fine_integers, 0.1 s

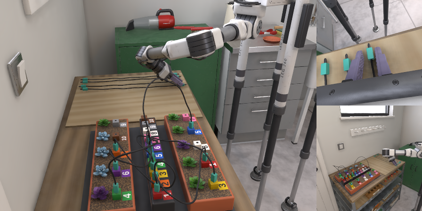R 508 -108 27, -73 23 -65, 30 95 0, 24. Base. Camera 1076 1047 609, -32 -81 -48, -93 37 -1
50811,-10809,2666,-3510,-22516,-1558,2369,0,0,0

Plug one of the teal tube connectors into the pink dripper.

50683,-10765,2471,-3504,-22522,-1551,2369,-6,-9,-2
